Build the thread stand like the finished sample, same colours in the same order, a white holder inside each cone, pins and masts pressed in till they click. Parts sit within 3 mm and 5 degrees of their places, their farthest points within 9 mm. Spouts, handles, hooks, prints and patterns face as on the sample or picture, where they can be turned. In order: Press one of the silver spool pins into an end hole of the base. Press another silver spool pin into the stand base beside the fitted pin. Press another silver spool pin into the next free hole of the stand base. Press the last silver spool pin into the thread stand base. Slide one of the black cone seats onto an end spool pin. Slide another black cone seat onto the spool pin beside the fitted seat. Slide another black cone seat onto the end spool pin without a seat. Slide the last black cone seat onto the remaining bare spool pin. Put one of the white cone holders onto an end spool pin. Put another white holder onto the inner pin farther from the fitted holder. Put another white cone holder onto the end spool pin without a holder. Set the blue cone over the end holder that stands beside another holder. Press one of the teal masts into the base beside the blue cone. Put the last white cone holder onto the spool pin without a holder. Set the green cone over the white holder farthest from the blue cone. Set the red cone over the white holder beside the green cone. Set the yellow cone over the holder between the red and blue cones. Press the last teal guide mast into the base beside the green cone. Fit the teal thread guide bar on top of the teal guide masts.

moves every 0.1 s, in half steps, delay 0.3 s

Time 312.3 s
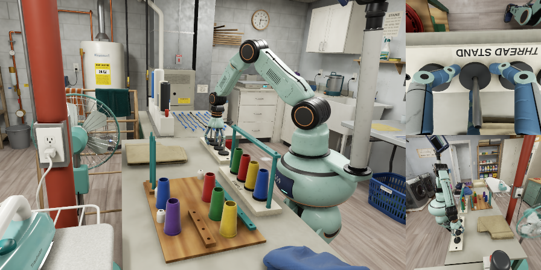C517 R526616617500600500473500404060t500465647i534520647m466520647e559489568

R501450497
R499426489
R497412479500502500500t500507500i495497500m506496500
R493410461500504500500t500513500i489494500m511494500
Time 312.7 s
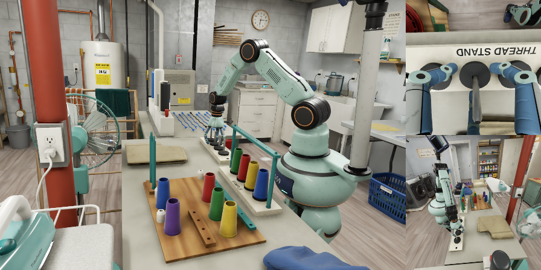C517 R526612617500600500473500404065t500460647i535520647m465520647e561486566

R488418442500506500500i489494500
R483434426499506498500t500504498i494497498m506497498
R481450414499508498500t500502500i497498500m503498500
R479468406500508500500t500501500i499499500m501499500
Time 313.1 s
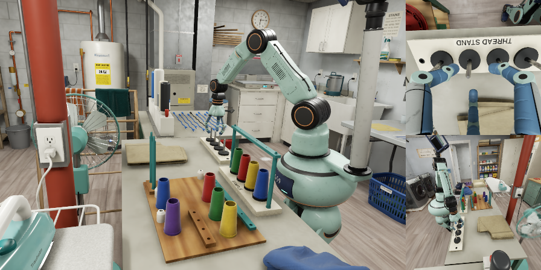C517 R524591609499600500470500405045t500471647i527516647m473516647e567474554

R479480401498508501500
R479490399497508499500
R479496399499510498500
R479504399500510500500
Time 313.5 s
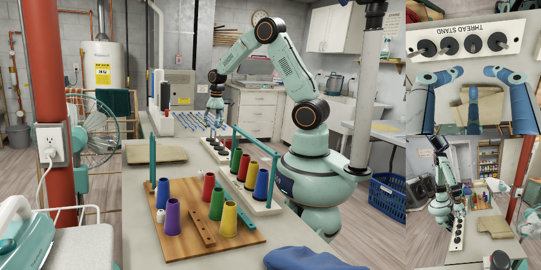C517 R521583591500600501465501406039t500472647i524514646m476514647e571466540

R480508397498508501500
R479512399498508501500
R479514399497510499500
R479516399498510501500
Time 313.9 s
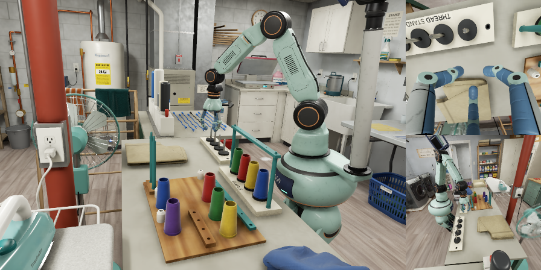C517 R516583565500600501458501409039t500473646i524514646m476514647e573464530

R479518401498508501500
R479522401498508501500
R478528402498508501500
R478534404498508501500
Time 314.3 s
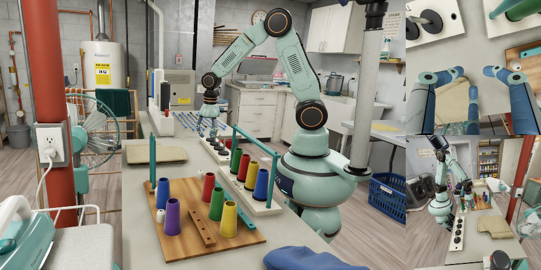C517 R512586545500600501452501412039t500473646i524514646m476514647e572463523

R480542407498508501500
R484550425498508501500
R489556443
R492554469498502501500
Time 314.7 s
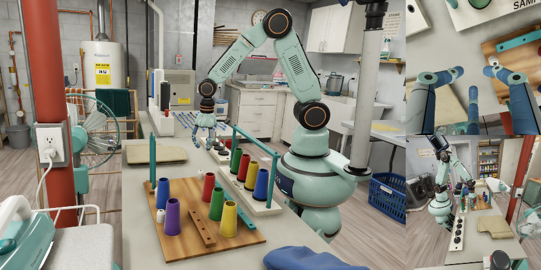C517 R507594521500600501446500416039t500473646i524514646m476514647e566467516

R497544488
R499526498
R500508500500500500500
hold
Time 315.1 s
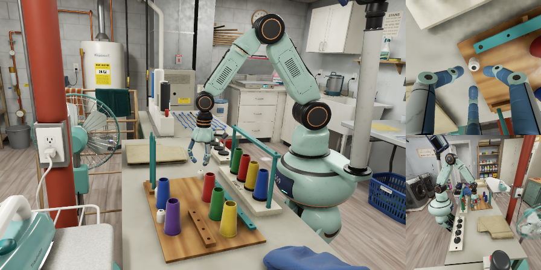C517 R505605513500600500444500417039t500473646i524514646m476514647e557473513

hold
R501520502
R501538502t500505500i496498500m505497500
R498542501
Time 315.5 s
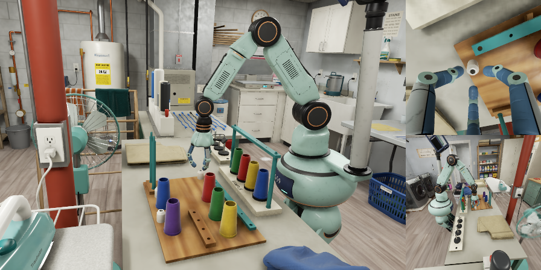C517 R505607513500600500444500417039t500473646i524514646m476514647e557473513

R498534501t500505500i496498500m505497500
R500520500t500505500i496498500m505497500
Rt500505500i496498500m505497500
Rt500505500i496497500m505497500
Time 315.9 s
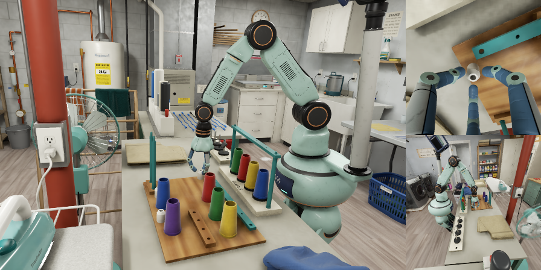C517 R505615513500600500444500417030t500477646i521512646m480511647e551478513

Rt500499500i496497500m501500500
Rt500504498i495497498m506497497
Rt500508496i491495495m511494494
R500498500
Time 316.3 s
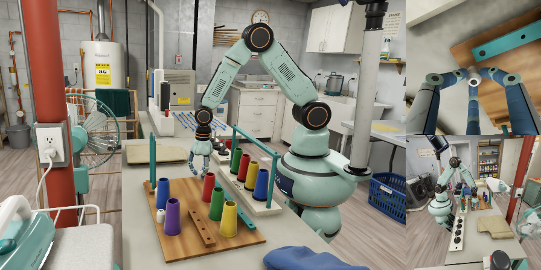C517 R505616513500600500444500417023t500481647i518510647m483510648e551478513

R501478502i491496495m510494495
R501454506
R502436519500498500500
R504424536500496500500i492496496
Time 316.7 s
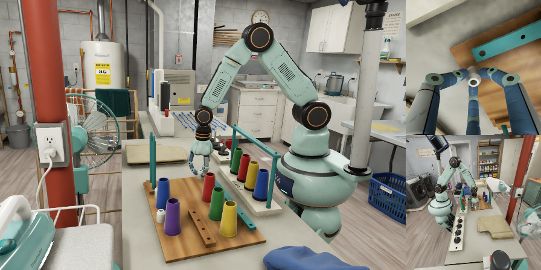C517 R505615513500600500444500417021t500482646i517509646m484509647e552477513

R505426557500492500500
R510436573499490498500t500508496i490495495m511493494
R515448583499488498500t500509496i489494495m512492493
R519460586502488499500t500510495i488493494m514491492
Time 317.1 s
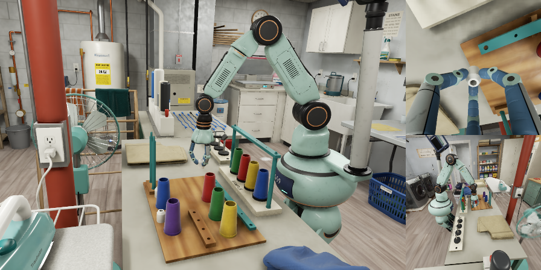C517 R506598521499600500447500415021t500482646i517510646m484509647e562469516

R525466590502488499500t500510496
R530472590500488500500i488494494
R536478589500488500500
R542482588502486499500
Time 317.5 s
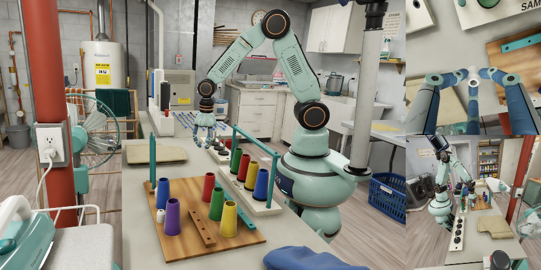C517 R509589537500600500454500411021t500482646i517509646m484509646e570464523

R548484586502486499500
R553486583502488499500
R558490581502488499500
R560494575502486499500
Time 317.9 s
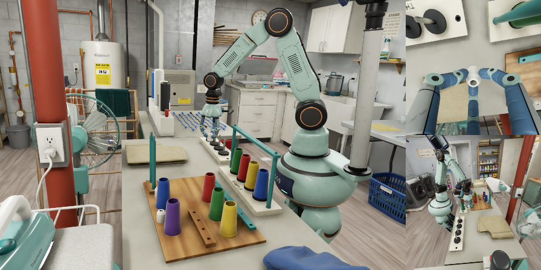C517 R517584557500600499463499407021t500482646i517509646m484509646e575462528

R555502565502488499500
R545512547502492499500
R527524529502494499500
R513528514
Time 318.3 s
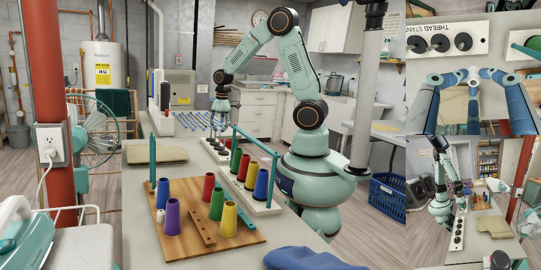C517 R530582575499600499472499404021t500482646i517509646m484509646e579461533

R506520504
hold
hold
hold
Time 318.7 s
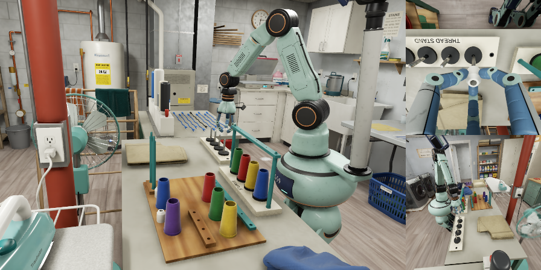C517 R536587581500600500475500403021t500482646i517509646m484509646e578462536

R497508499501500502500
R497516499501500506500
R500516500
R502514499
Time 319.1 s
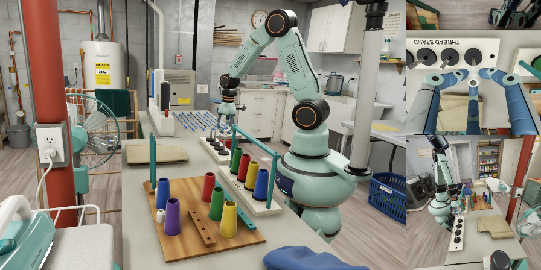C517 R536588581499600500475500403021t500482646i517509646m484509646e577462536

R500514500
R500512500
R500506500
hold
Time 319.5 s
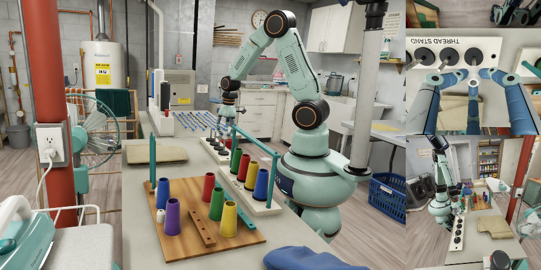C517 R536591581497600500475500403021t500482646i517509646m484509646e576463538

hold
R500524500
R500548500
R498560501
